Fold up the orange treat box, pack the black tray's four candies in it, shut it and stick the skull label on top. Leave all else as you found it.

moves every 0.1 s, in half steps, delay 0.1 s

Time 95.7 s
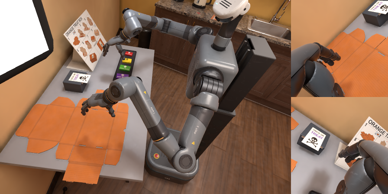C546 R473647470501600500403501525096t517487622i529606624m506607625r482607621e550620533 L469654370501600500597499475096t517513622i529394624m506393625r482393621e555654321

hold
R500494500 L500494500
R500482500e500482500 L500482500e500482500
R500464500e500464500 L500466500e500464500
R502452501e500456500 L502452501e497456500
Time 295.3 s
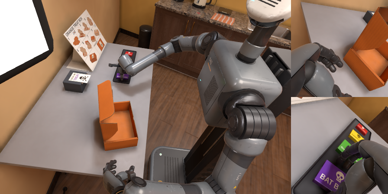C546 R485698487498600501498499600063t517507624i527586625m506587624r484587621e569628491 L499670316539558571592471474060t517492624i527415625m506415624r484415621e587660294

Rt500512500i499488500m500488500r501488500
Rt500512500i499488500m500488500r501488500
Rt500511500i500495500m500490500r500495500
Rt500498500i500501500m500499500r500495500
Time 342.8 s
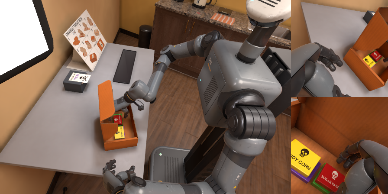C546 R487687390500600500402500479066t517505623i527588624m506588624r484588621e555636475 L498671316539558571592471474066t517494624i527412625m506412624r484412621e587660294

R535426507e499474524
R552438515
R557458531
R548476549
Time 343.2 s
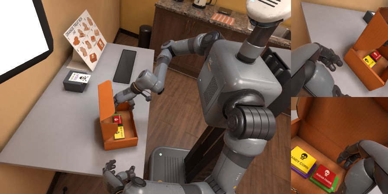C546 R497674393499600500402499479066t517505623i527588624m506588624r484588621e558631482 L499671316539558571592471474066t517494624i527412625m506412624r484412621e587660294

R522490573
R499498590
R484502599e553436559
R478500597
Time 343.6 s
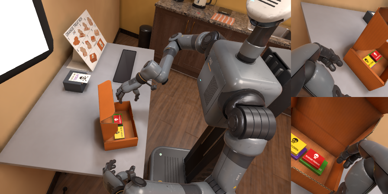C546 R498673412500600500402500479066t517505623i527588624m506588624r484588621e570621495 L498670316539558571592471474066t517494624i527412625m506412624r484412621e587660294

R476492593494500498500
R478484584486500495500
R479468570475500493500
R478454554465502490500
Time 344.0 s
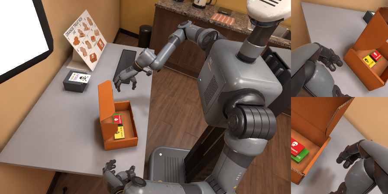C546 R494669430503599489402501479066t517505623i527588624m506588624r484588621e580605503 L499671316539558571592471474066t517494624i527412625m506412624r484412621e587660294

R474444543456502489500
R473440532453504489500
R465434516456506489500 L496504502502500501500
R460432497460506487500 L489508507505502504500
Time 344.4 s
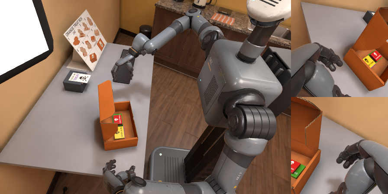C546 R487655436509589456402502482066t517505623i527588624m506588624r484588621e583591505 L498671317539558572592471474066t517494624i527412625m506412624r484412621e587660294

R456428476464506485500 L480514513508504506500
R451428459468508486500 L472520516509504507500
R449436448475506490500e451522488 L468522518514504508500
R454448439482504494500 L467524520515504509500
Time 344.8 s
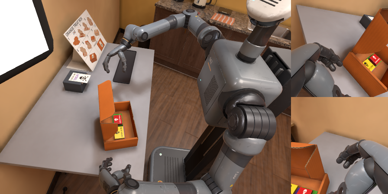C546 R477639428514575435401507486066t517505623i527588624m506588624r484588621e574594503 L493675320538554575592478469066t517494624i527412625m506412624r484412621e583660297

R460462424491502495500 L465524519513502510500
R463472411 L467526520513504510500
R462478405500500503500 L466526522514504511500
R464482406502500504500 L464524520515504509500
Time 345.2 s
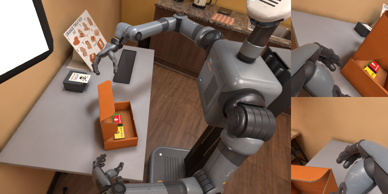C546 R468632409516572433401508486066t517505623i527588624m506588624r484588621e559600497 L485680325537549579593489464066t517494624i527412625m506412624r484412621e576661300

R467484409502500504500 L467524520514504508500
R470484414503500502500 L471522518511502509500
R479488436503500502500 L479516514509502507500
R488492460e471498475 L485510509
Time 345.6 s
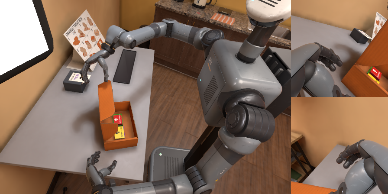C546 R461629391515574434401507485066t517505623i527588624m506588624r484588621e546604487 L479685329536543583592498461066t517494624i527412625m506412624r484412621e569660302

R493496482500500503500 L494504505502500501500
hold
R502500501
hold
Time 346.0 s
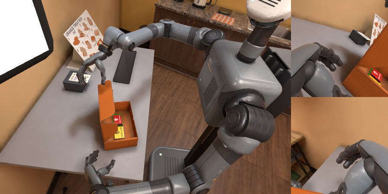C546 R460629389514574435401506485066t517505623i527588624m506588624r484588621e544603485 L478685330536542583592499461066t517494624i527412625m506412624r484412621e568660303

R501500496t500499500i500502500m500502500r500502500 L500502503t500503500i500497500m500497500r500497500
R504502485t500495500i500505500m500505500r500505500 L500506520t500508500i501492500m500492500r499492500
R508506473 L499510544t500513500i501487500m500487500r499488500
R510510457502500501500t500497500 L498516572t500516498i501486499m500484500r499487500e513508523
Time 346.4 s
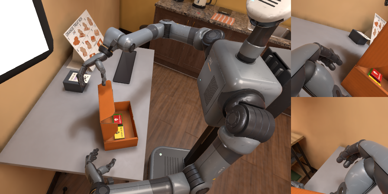C546 R461629385514574435401506485074t517502623i528592625m506592624r483592621e543604484 L478686335536542583592499461081t517502624i528404625m506405625r483405621e569661305

R513512444503500500500 L500520588r499491500e515508517
R514512440503500500500 L508516572i501495499r499493500e519506505
R515514438504500501500 L515510547r500496500e525504494
R519514446504500501500 L517504523e523502493
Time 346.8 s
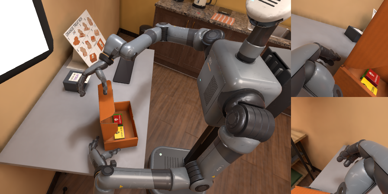C546 R464632373514576437401506485075t517501623i528592625m506593624r483593621e538607478 L479690350536543583592498460096t517513622i529395624m506393624r482394621e573662306

R523516460504502501500 L517502508
R531520483507502501500 L510500503
R536526503512502501500 L504500501
R540528511513504500500
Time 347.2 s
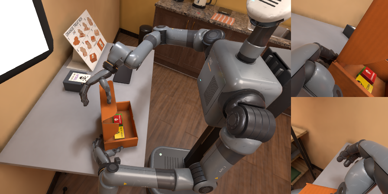C546 R471638368513581442401506487075t517501624i528592625m506593624r483593621e538609476 L482690351536543583592499461096t517513622i529396624m506393624r482393621e575662306

R541528509513504500500
R538530507512502501500
R535532507512502501500
R534534506512502501500
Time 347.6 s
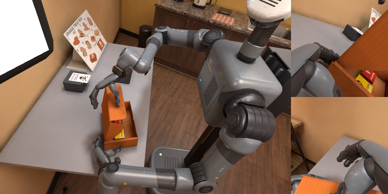C546 R478643370511585449401507490075t518501624i528592625m506593624r483593621e540611478 L482690351536543583592499461096t517513622i529396624m506393624r482393621e575662306

R534538506512500501500t498499500
R531540506509500502500e509508507
R529542508509500502500
R528542506510500503500t498501500
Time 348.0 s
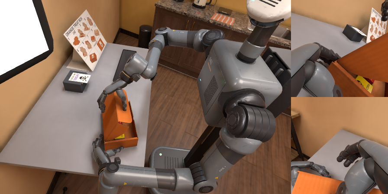C546 R486652372510589455401507491077t517499623i528592625m506593624r483593621e542613479 L482690351536543583592499461096t517513622i529396624m506393624r482393621e575662306

R526542505512498504500 L500500500
R520546500518496506500t498503500
R511546499522496507500
R502540497521496506500t498506501
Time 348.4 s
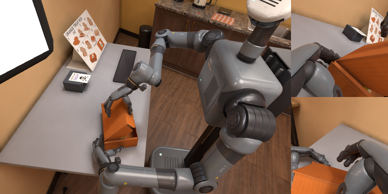C546 R491661372507594467401504490079t517497623i528592625m506593624r483593621e542616477 L482690351536543583592499461096t517513622i529395624m506393624r482393621e575662306

R500530497516496505500t499506501
R498518499510498503500t499507501
R496506499503500502500t500508501 Li500499500
hold
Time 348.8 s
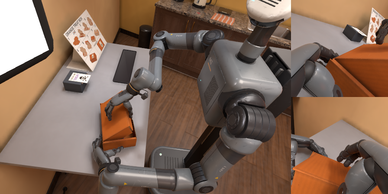C546 R491664372506596474401503488079t516497623i528592625m506593624r483593621e540617475 L482690351536543583592499461096t517513622i529394623m506393624r482393621e575662306

Rt501509501
L500500500502500501500
Rt501508501
Rt501508501 Li500502501
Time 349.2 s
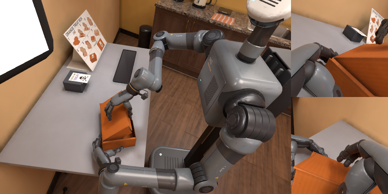C546 R491665372506596474401503488076t516500623i528592625m506593624r483593621e540617475 L482690351536542583592499461096t517513622i529392623m506393624r482393621e576662306

hold
Li500503501
Rt501507501
Li500504501
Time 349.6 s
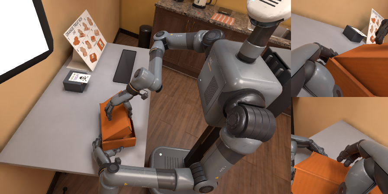C546 R491665372506596474401503488075t516501624i528592625m506593624r483593621e540617475 L482690351536542583592499461096t517513622i529392623m506393624r482393621e575662306

R497502500
hold
Li500504502
Rt501506501 L500500500
Li499505502
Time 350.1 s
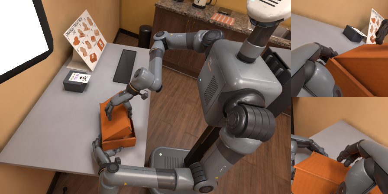C546 R491665372506596474401503488075t517501624i528592625m506593624r483593621e540617475 L482690351536542583592499461096t517513622i529392623m506393624r482393621e575662306

hold
hold
Li499505501
Rt501506500
Rt501505500
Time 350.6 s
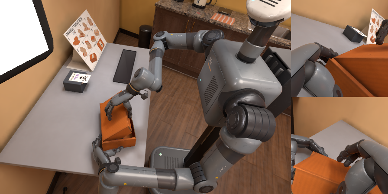C546 R491665372506596474401503488075t517501624i528592625m506593624r483593621e540617475 L482690351535542583592499461096t517513622i529394623m506393624r482393621e575662306

hold
Li499505502
Li499507502
Li499508502
Li499509502
Li499510503
Li499512503
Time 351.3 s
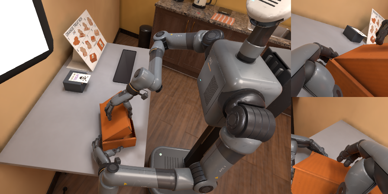C546 R491665372506596474401503488076t517500623i528592625m506593624r483593621e540617475 L481690351535542583592499461096t517513622i529396623m506393624r482393621e575662306

Li499513503
R496504499502500501500
R497512498508498503500t500506501 Li499512503
R499520494514494505500 Li499512503
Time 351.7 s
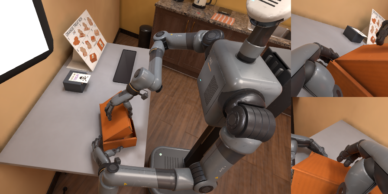C546 R491665372506597476401503488077t517499623i528592625m506593624r483593621e540617474 L481690351535542584592499462096t517513622i529399624m506393624r482393621e575662306

R501528493519492512500t500508501
R502532491522492517500t501510501 Li499510502
R505524494519494525500t501513502e490506480 Li499510502
R505518496512496530500t502514502
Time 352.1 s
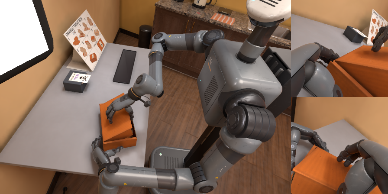C546 R493671371498599490402496482081t516495623i528592625m506593624r483593621e537618470 L481690351535542584593499462096t517513622i529399625m506393624r482393621e575662306

R508520499507498531500t502515502
R510522500504498528500t502516502
R507518501500500520500t502517502
R504514501499500512500
